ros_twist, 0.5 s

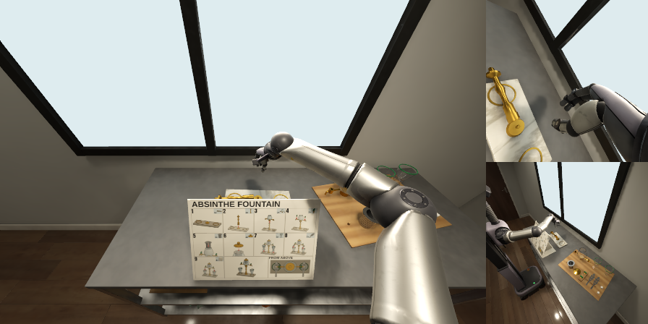R 627 -78 236, 0 0 -100, 95 32 0, 25, tips 13 21 104, 20 58 106, 6 58 105, -8 34 56. Base. Head 0 41. Camera 136 -2 688, 76 0 -66, 0 -100 0

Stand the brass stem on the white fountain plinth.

twist: {linear: {x: 0.027, y: -0.010, z: 0.001}, angular: {x: 0.00, y: 0.00, z: 0.00}}
gripper: {position: 0.025}
thumb: {thumb_x: 0.000, thumb_y: 0.000, thumb_z: 0.000}
index: {index_x: 0.000, index_y: 0.000, index_z: 0.000}
middle: {middle_x: 0.000, middle_y: 0.000, middle_z: 0.000}
ring: {ring_x: 0.000, ring_y: 0.000, ring_z: 0.000}
cmd_vel: {linear: {x: 0.000, y: 0.000}, angular: {z: 0.000}}
head: {pan: 0.00, tilt: 0.00}
